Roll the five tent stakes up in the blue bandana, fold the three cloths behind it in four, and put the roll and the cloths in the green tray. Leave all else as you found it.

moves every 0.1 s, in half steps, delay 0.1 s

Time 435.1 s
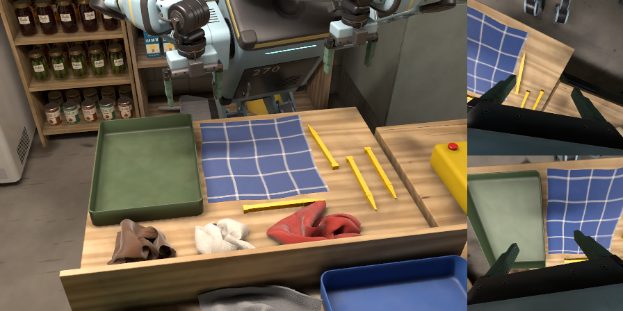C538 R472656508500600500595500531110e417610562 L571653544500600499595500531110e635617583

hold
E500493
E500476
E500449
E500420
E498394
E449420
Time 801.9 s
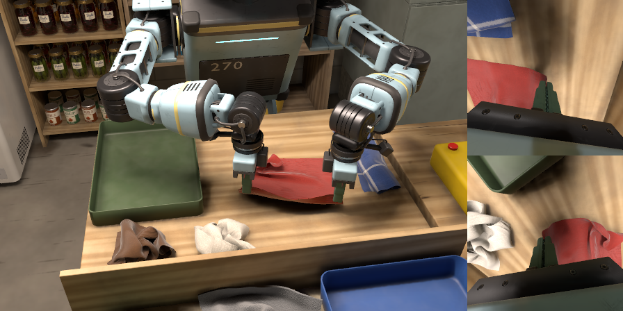C538 R503687465502600501515499599002e430639492 L555685457498600500484500401002e602638518

R509430521498492498500e500460500 L512432534500492502500e532468516
R509432521498492498500 L512432534499492504500e528472516
R513430522496492497500 L513430536497490504500e533472523
R515432522495490495500 L517432541497488504500e535474525
R517434523495488495500 L518432543495488505500e538474529
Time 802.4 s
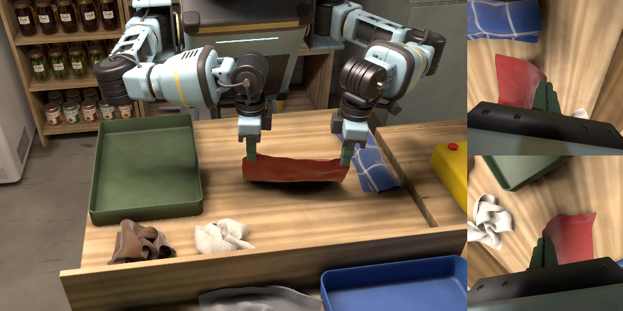C538 R506668471505600498507502600002e431629492 L559666467495600498493498400002e611630524

R517432523492486497500 L520430543495488505500
R519432523492486497500e512460504 L520432543495488505500
R517432521495488495500e505444511 L518432543495488505500
R518432519495488493500e505444511 L517432541493488505500e530470534
R518432517493486493500e507458509 L517432539491488505500e529458540
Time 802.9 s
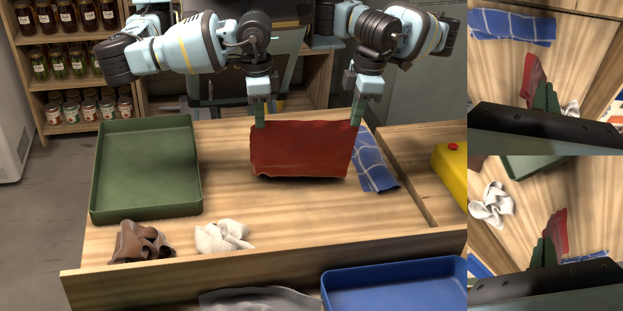C538 R510651476509599493497507600002e433619494 L563649477491599492504492400002e619624531

R520430515491484493500e509464509 L517430537491486505500e525454540
R518438513491486493500 L515438534493488505500e521466535
R511462508495492495500 L509460521495492503500e511482520
R502488500 Le505498507
L498500498500500500500
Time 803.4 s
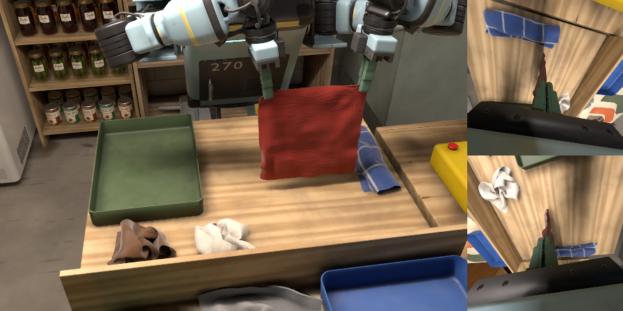C538 R514636480515598488486514598002e435610496 L567635486488598484514486402002e625615540

hold
L500500500
hold
R500500500
R500500500
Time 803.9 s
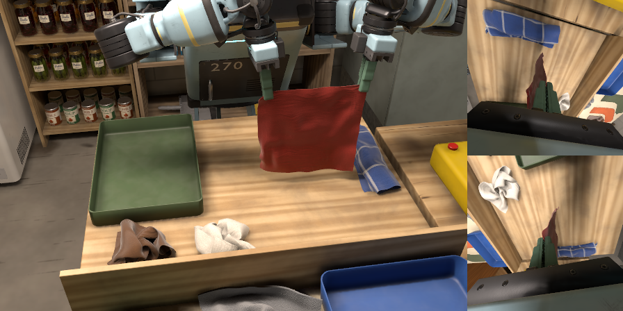C538 R514637479515598488487514598002e435610496 L567635486488598484514486402002e625616540

hold
hold
hold
hold
hold
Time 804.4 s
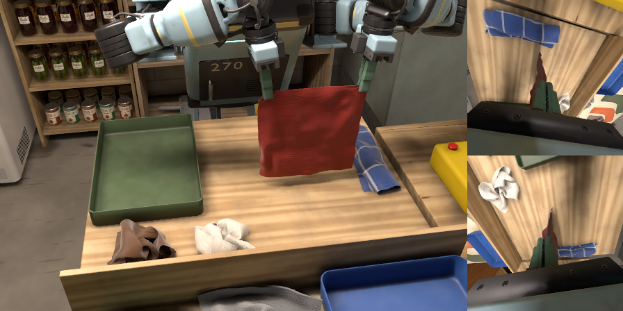C538 R514637479515598488487514598002e435610496 L567635486488598484514486402002e625616540

hold
hold
hold
hold
hold
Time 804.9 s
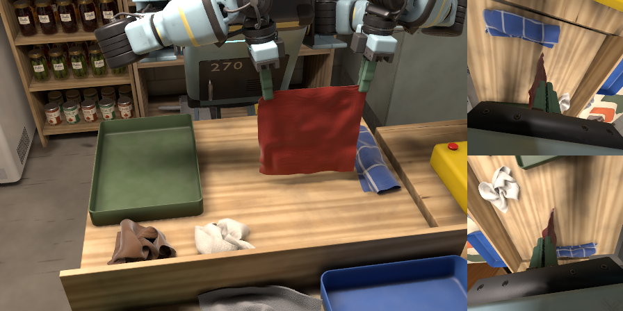C538 R514637479515598488487514598002e435610496 L567635486488598484513486402002e625616540

hold
hold
hold
hold
hold
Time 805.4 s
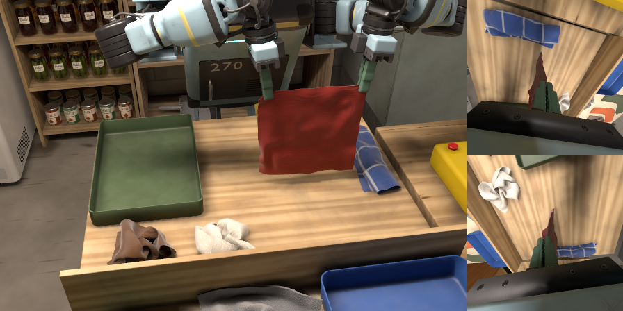C538 R514637479515598488487514598002e435610496 L567635486488598484513486402002e625616540

hold
R494518511504500503500 L494520511504500499500
R489538519507500505500 L489540519508500497500
R491550505509500505500 L491550507510500497500
R496552485507500505500 L496550487508498497500
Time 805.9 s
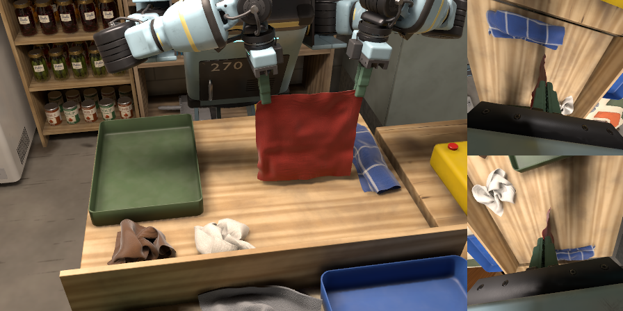C538 R513643482513599492486509599002e434614495 L565642488490599489513491401002e625618539

R501554466505500505500 L501554466506498497500
R505552452 L505554452
R506552444500500502500 L506552444
R506552442 L506552442498500498500e485518480
R508554439498500502500 L508556439e481516479
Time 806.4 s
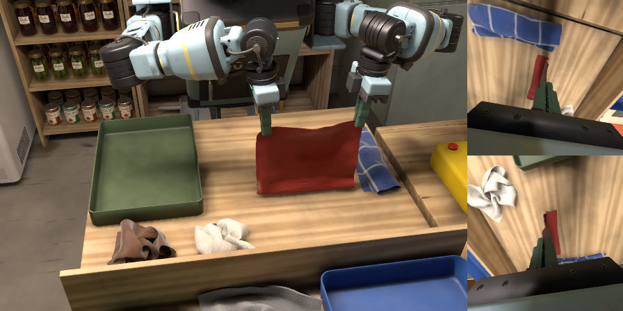C538 R513656471510599495486507599002e436621493 L566655477491599492514494401002e622624534

R509556435 L509556435
R509558435498500500500 L509558435496500499500
R511556437496500499500e524518499 L509558437
R508556441494500499500e522522499 L508556443494500499500
R507552446492500499500e518524500 L507554446492500499500
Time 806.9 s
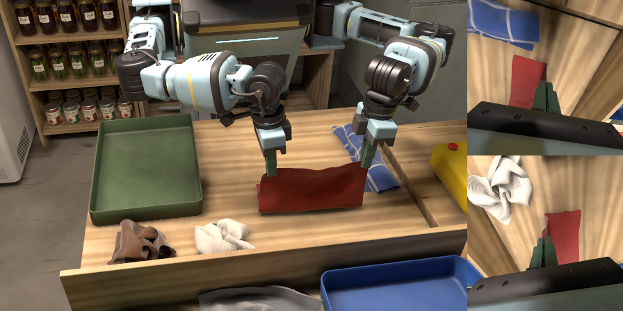C538 R516673452510599492486509599002e444629492 L569672458493599490513491401002e615631527

R507554450492500499500 L507554448492500499500
R508544453492500499500 L505544452492500499500
R504532472 L504530472
R501508490 L501510490
hold
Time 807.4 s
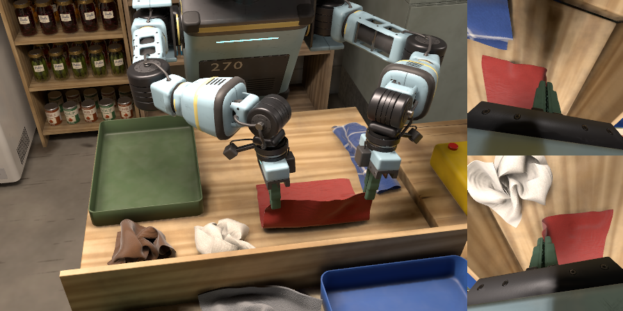C538 R517683442510599488486514598002e448634492 L570681448493599485513486402002e611635524

hold
hold
hold
hold
hold
R494490525492502501500 L495488524492500497500
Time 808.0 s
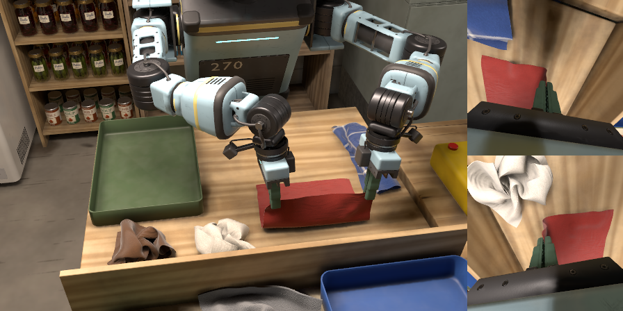C538 R517683442510599488486514598002e448634492 L570681449493599485513486402002e611635524

R489482549482504502500 L492480545484502496500
R488486559478504501500 L490486555478502495500
R490500555478504499500 L491500551478502495500e543498538
R493514552478504499500 L492514547478502495500e538502535
R493520550478502501500e472498500 L492520545478502495500e535508537
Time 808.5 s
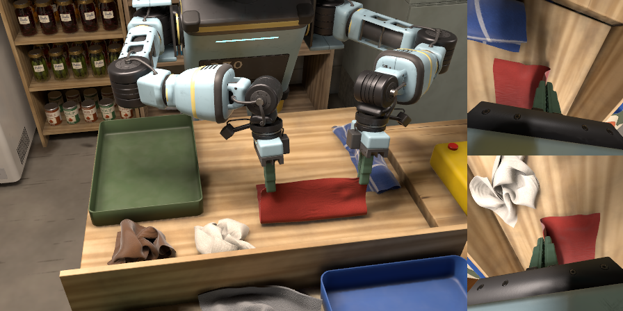C538 R515681455509595470490530595002e435632492 L568679460498595469511470405002e623635534

R493526548478502501500e480498501 L494526546480502497500
R494528544480502499500 L494528542480502497500
R495532540480504499500 L495532538480502495500
R495532536480504501500 L495532534480502495500
R495532534482502502500 L496532532482500498500
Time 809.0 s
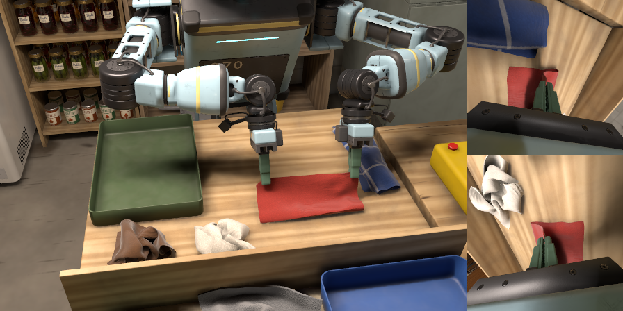C538 R513689468508587452492549587002e432634492 L566687471501587451507451413002e630640542

R496530530486502500500 L498530530484498498500
R498530528486502500500 L496530528486498496500
R499528524488502502500 L497528524488500496500
R500516514492500501500 L498516514492500499500
hold
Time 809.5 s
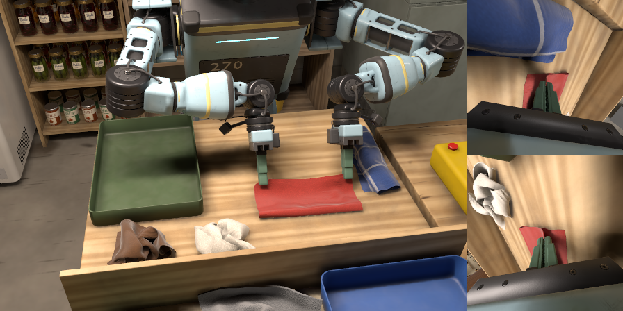C538 R512696475507581441493559580002e435638492 L565694478503581441506441420002e632645546

hold
hold
R500504502496500499500 L500504502498500500500
R499508506494500499500 L499508506494500499500
R499510508494500499500 L501510508492500499500
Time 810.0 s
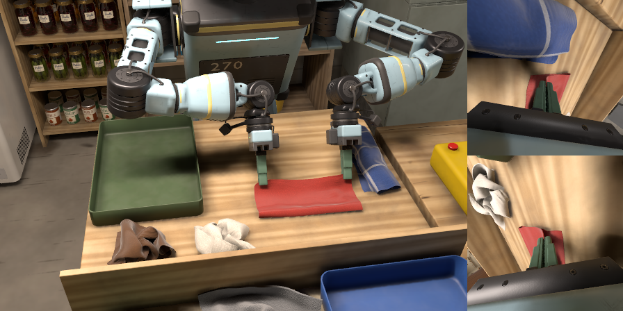C538 R512697476507579439493562579002e435639492 L565696479503579439507439421002e632646547

R499510506494500499500 L501510506492500499500
L499506504
R500502500498500500500
R500500500
hold
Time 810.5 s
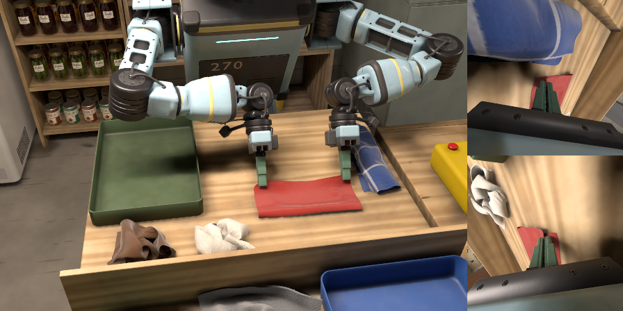C538 R512699477508577436494564576002e436640492 L565697480504576436506436424002e633647547

R500500500500500500510 L500500500500500500510
R500498500500500502506 L500498500500500500507
R500496502500500502512 L500496500500500500508
R501494504 L500494502
R499492504500500500514 L499492506500500500506
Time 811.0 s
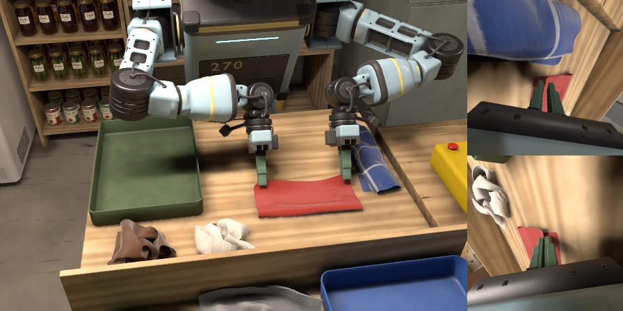C538 R512698477507577436493564576005e436640492 L565696481504577436506436424013e633647548

R499486508 L499486510
R498482514 L498482512
R494476515 L498478514
R486470512502500500505e490480501 L496476512502498500505
R473464506510500499500e467470502 L495474505510492503500e496478487
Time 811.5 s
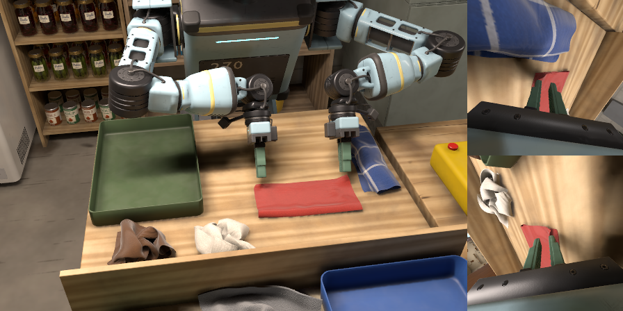C538 R511693480507577437493564577021e435637492 L564691484504577436507436423021e633645548

R460456501518500500503 L492472501517484508503e487472476
R452450495522500501500 L488468496521480511500
R448448493524500501503 L489468494523480509503
R445446492524500503500 L489468492523482509500
R444444494524502503503 L489468492523482509503
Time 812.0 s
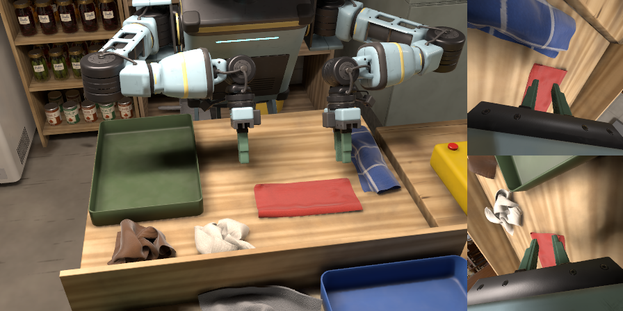C538 R498679479506588453492548588027e418628494 L562683483506588452525453416027e629638541

R446444495524502503500 L489468494523482511500
R450450495522500501500 L489470494521482511500
R468468496514500500500 L492480497513488506500
R488490498
hold
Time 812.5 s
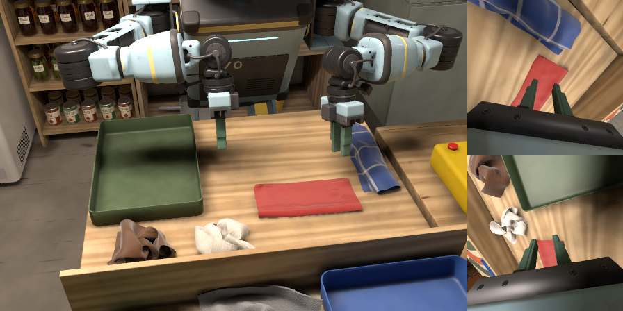C538 R488669478505594466493534594030e409624498 L559677482505594466538467414030e625635536

hold
hold
hold
R481496479506500503500 L483504494504488503503
R463492459512498504503 L467508487507474507504
R452490449514498502500 L458508484507468509500
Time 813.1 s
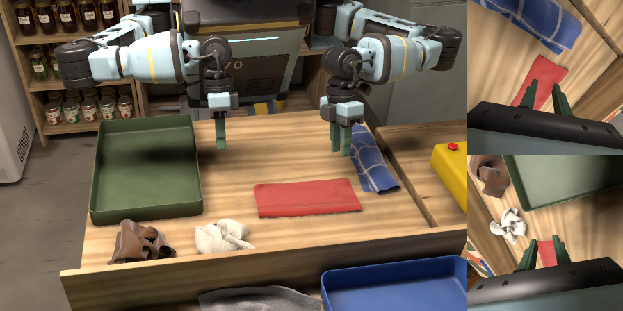C538 R487668477504595468492533594030e408624498 L558677482505594467542468415031e623635534

R452490451514500502500 L460508484507468509500
R456488454514500502500e481494509 L462508485507470509500
R456490454514498502503 L461508487507470509504
R458490452514498502500 L459508486509468509500
R462494452514500502500 L460508484509468511500
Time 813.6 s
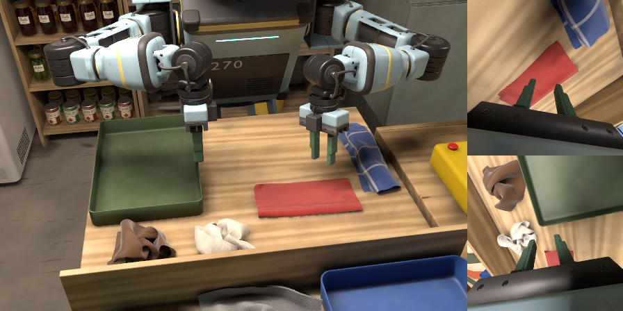C538 R473665462503598482490518598036e402624501 L546680477505597476569480431038e611637524

R474494454510500501500 L460508484507470511500
R484496457510498503500 L460510484507470509503e463502477
R492498458510498503500 L458512484507468507500
R494500459508498501500 L458514484507466505500
R494500459508498501500 L456516484508466503500
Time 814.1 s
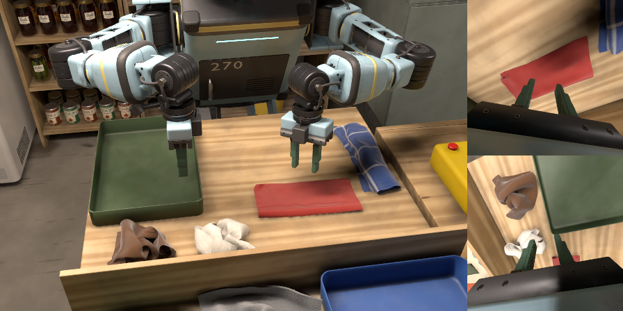C538 R467664450501600492489508599036e407625499 L535682473503599485588490454041e599639517

R493500461508498501500 L456518484508468503500
R497500463508498501500 L456518484508468503500
R496500467508498501500 L458520484510466503503
R497500477 L456520484510466503500
R498500488 L456518484507466505500
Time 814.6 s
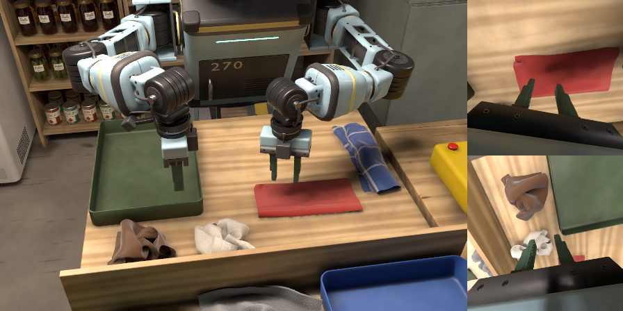C538 R466664440500600500487500599036e416624496 L523688468503600494599496484044e585642512

L454516484507466505500
L458518484508468503500
L475512491504482501500
L492504497500494500500
hold
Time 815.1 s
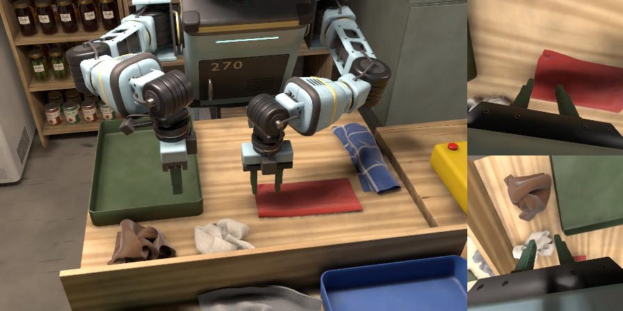C538 R465664439500600500487500599036e416624496 L514691465501600501600499508044e575644510

hold
L496512497e500498500
Re500492498 L492524499
L492528499
L494526499
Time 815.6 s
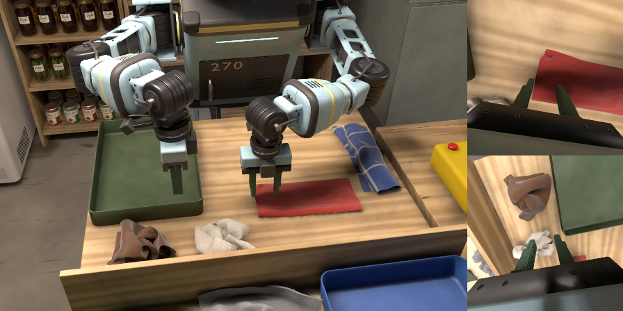C538 R466664439500600500487500599036e416624496 L513694465501600500600499508044e574645510

L496522499
L496516499
L498512500
L500510500
L500506500
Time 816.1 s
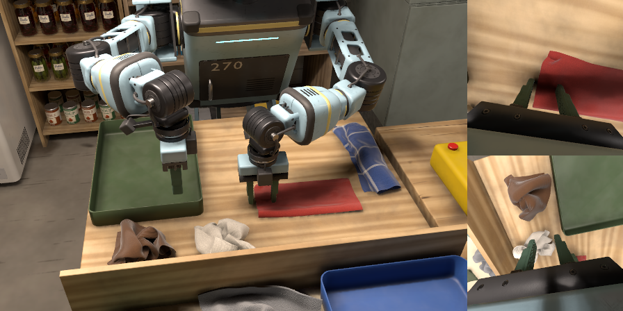C538 R466664439500600500487500599036e416623496 L512699464501600500600499508044e573648510

hold
hold
L502502500500500498500
L502502500501500494500
hold
L500502500
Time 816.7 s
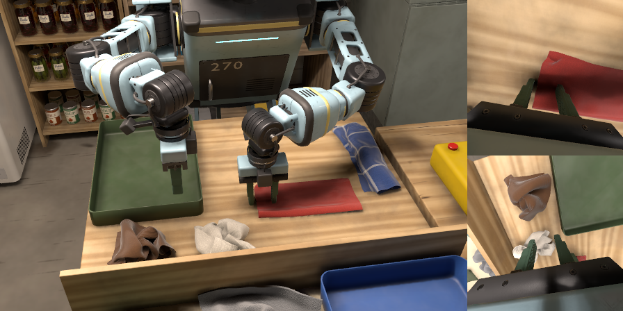C538 R466664439500600500487500599036e416623496 L512700464504600500600496508044e572647510

hold
hold
L500502500500500500496
hold
L502502500500500500492
hold
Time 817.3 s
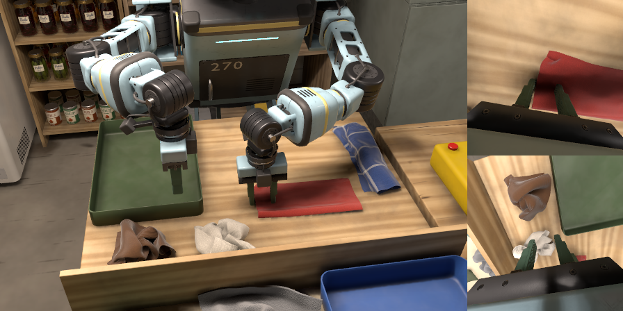C538 R466664439500600500487500599036e416623496 L512700464504600500600496508035e572647510

L500502500500500500496
hold
L500502500
hold
L500502500500500500496
hold
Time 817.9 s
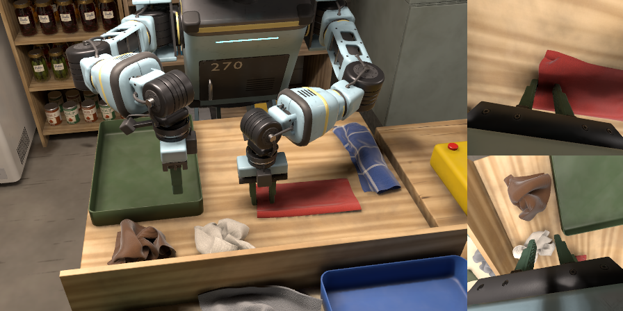C538 R466664439500600500487500599036e416623496 L512700464504600500600496508028e572647510

L502502500
hold
L502502500502500502495
hold
L502502500500500500500
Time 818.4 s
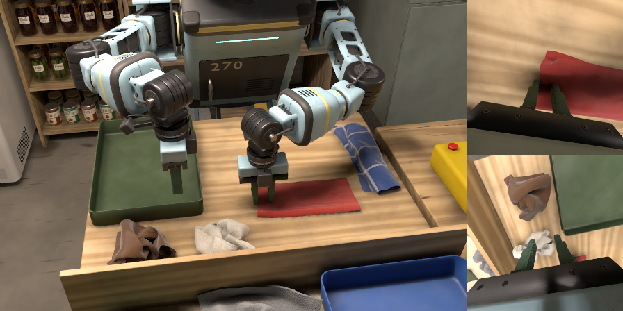C538 R466664439500600500487500599036e416623496 L512700464504600501600496508024e572648510

hold
L500502500500500500495
hold
hold
hold
L502504500500500500495
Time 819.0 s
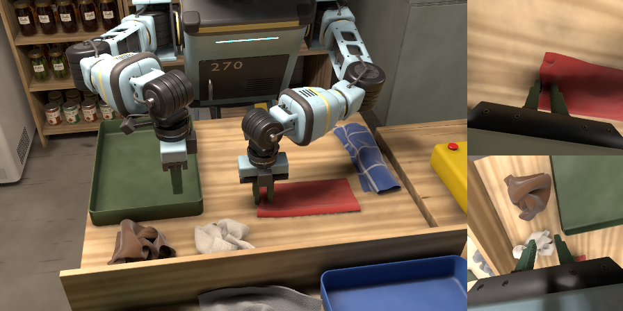C538 R466664439500600500487500599036e416623496 L513700465504600500600496508020e572648510

hold
R500500498
hold
L502504498500500500496
hold
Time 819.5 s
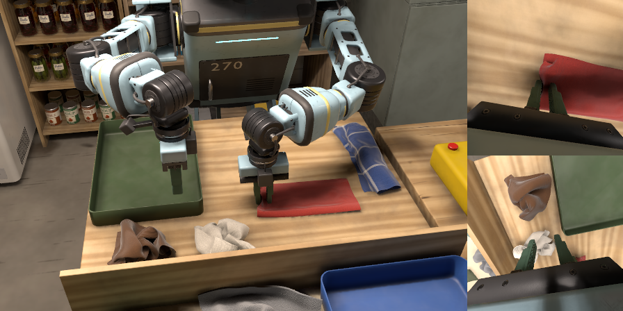C538 R466664439500600500487500599036e416623496 L513700465504600500600496508013e573648510

hold
hold
L502504500500500500495
hold
hold
hold
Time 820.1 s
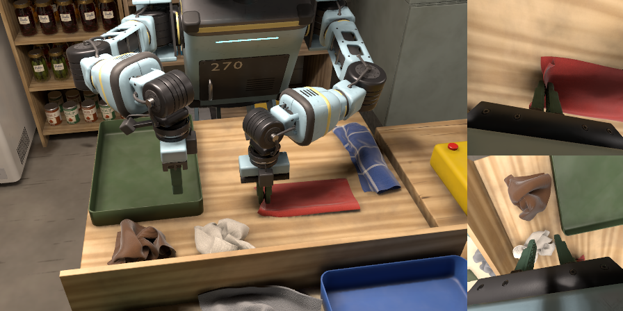C538 R466664439500600500487500599036e416623496 L513700465504600500600496508005e573648510

L502504500500500500495
hold
hold
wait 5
L504494501
L506482499
